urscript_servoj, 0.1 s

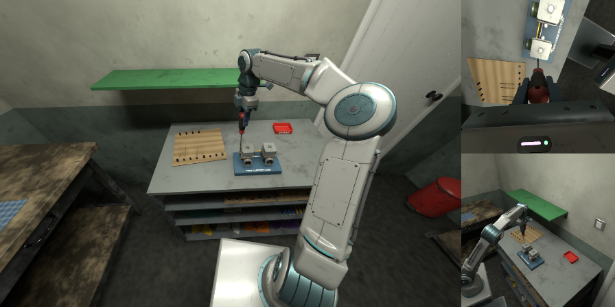R joints 20 35 63 77 -27 85 -78, 561 181 297, -3 5 -100, -87 -49 0, 31. Torso joints 509. Camera 4 161 672, 69 9 -72, 13 -99 0
servoj([0.3471, 0.6065, 1.1041, 1.3490, -0.4797, 1.4861, -1.3679])
rq_move(182)
set_torso([0.509])

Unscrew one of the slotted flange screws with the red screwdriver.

servoj([0.3254, 0.5379, 1.0115, 1.3886, -0.4090, 1.4211, -0.9231])
rq_move(203)
